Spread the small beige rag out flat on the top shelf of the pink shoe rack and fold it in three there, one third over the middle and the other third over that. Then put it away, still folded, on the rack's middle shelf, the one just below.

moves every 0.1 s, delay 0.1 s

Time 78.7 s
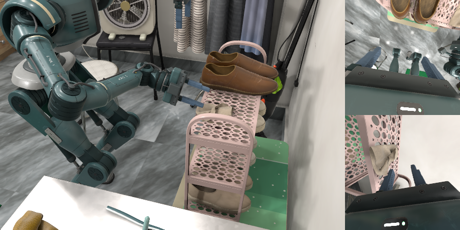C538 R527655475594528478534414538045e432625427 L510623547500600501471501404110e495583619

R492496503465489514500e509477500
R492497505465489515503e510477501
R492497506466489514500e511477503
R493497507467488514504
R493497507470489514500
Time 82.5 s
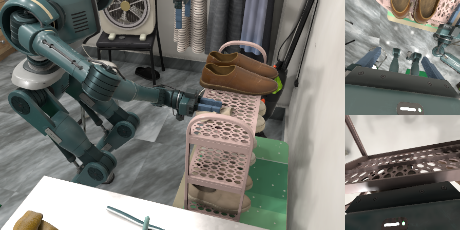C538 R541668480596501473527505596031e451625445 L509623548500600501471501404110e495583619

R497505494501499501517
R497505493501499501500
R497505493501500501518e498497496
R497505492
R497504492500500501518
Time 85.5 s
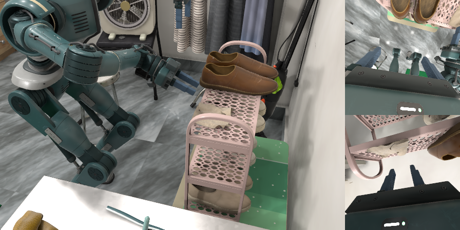C538 R520652484588540475528500596041e444604433 L510623547500600501471501404110e495583619

hold
R506504489499501495495
R513509476497501488486
R520515461494502481500
R524518454493502477493
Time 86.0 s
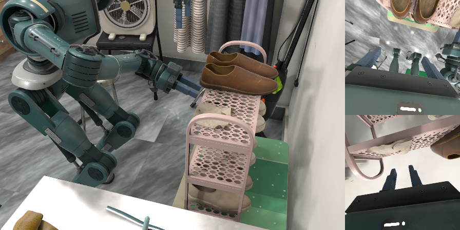C538 R523654479591532473529500596029e442607432 L510623548500600501471501404110e495583619

R521520460493501479500
R515519472494500485500
R508518486497500492500
R502517495
R500515499500500499500
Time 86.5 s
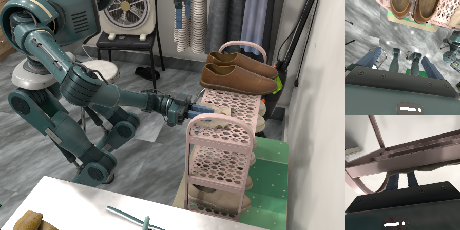C538 R533664462595501469531500595022e440620432 L510623547500600501471501404110e495583619

R500513500e503507505
R500508501e503503504
Re502500502
hold
hold
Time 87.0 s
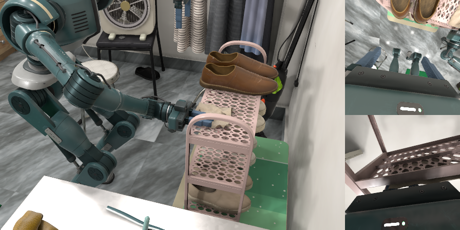C538 R533669461595499469531500595022e441623434 L510623548500600501471501404110e495583619

R499504501500500501497
R500504502500500501490
R501503504500500500490
R501503504500500500494
R501504505500500501495
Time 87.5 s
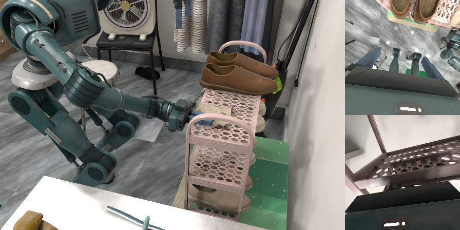C538 R533669462595500469531500595011e442623434 L510623548500600501471501404110e495583619

R501504505
hold
hold
hold
R500497503489500504500
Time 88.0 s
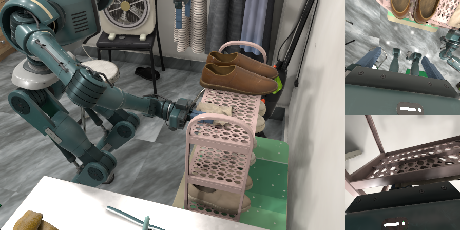C538 R534669464595500469531500595003e443623435 L510623548500600501471501404110e495583619

R501491506478500508500
R503486509469500511495e508487504
R504485512464500513500e510488507
R505487515460500514500e510490508
R507489518457500515500e512492511
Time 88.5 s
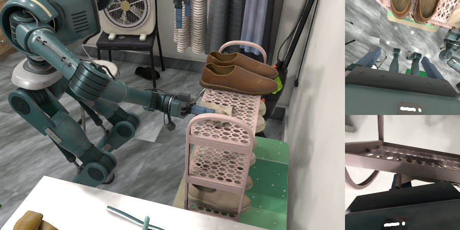C538 R535664468595500469528544585003e446618437 L510623547500600501471501404110e495583619

R507492519457500515500e512494512
R506494517459500514500e511498513
R505497514467499512500e507500509
R503499511476499509500
R502500505486500505500
